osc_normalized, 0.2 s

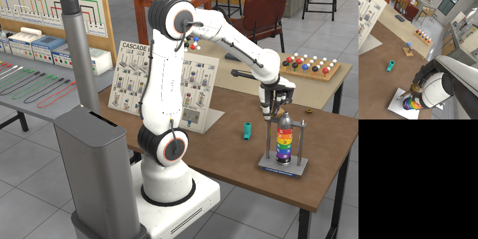R 578 -10 231, -1 1 -100, 96 27 0, 21, tips 21 46 176, 34 89 178, 9 87 178, -14 58 81, -31 58 73. Base. Camera -611 -814 1083, 58 63 -52, 71 -70 -7

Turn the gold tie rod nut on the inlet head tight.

[0.000, 0.000, 0.000, 0.003, -0.001, -0.040, 0.69, -0.009, -0.043, 0.009, 0.003, 0.024, 0.004, 0.001, 0.024, 0.007, 0.002, -0.007, 0.012, -0.005, -0.004, 0.010, 0.000, 0.000, 0.000]
